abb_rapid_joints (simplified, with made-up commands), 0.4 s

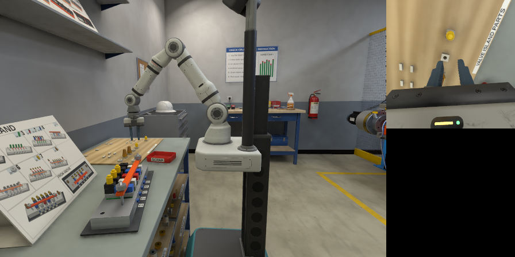R joints 4 28 113 1 39 65, 540 -33 85, 0 1 -100, -94 -34 0, 28. Torso joints 527. Base. Camera 89 1102 347, 9 -98 -18, -100 -9 -2
MoveAbsJ [4.2,27.8,113.2,0.8,39.1,65.3], v10, fine, tool0;
g_MoveTo 27.6;
Set_torso [526.6];
Set_base [0.0,0.0,0.0];

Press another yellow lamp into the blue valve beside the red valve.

MoveAbsJ [9.0,30.1,110.2,-0.3,39.7,61.8], v150, fine, tool0;
Set_base [-0.1,0.0,0.0];
